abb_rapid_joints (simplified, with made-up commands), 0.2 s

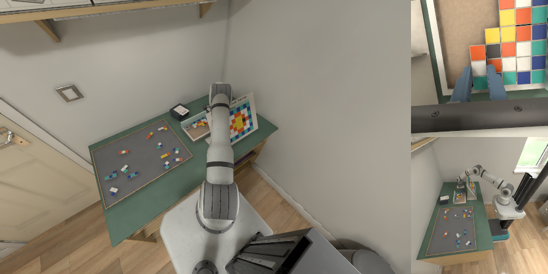R joints 39 69 61 12 60 -136, 599 -380 52, -1 24 -97, 100 0 -1, 21. Torso joints 561. Base. Head -36 51. Camera -14 106 827, 51 -37 -78, -58 -81 0
MoveAbsJ [38.8,69.0,61.4,12.3,59.7,-136.0], v10, fine, tool0;
g_MoveTo 20.5;
Set_torso [561.1];
Set_base [0.0,0.0,0.0];
Set_head [-35.6,51.0];

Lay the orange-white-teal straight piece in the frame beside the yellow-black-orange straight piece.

MoveAbsJ [38.8,69.4,61.2,12.4,59.4,-136.0], v30, fine, tool0;
g_MoveTo 17.6;
Set_base [-0.1,0.0,0.0];
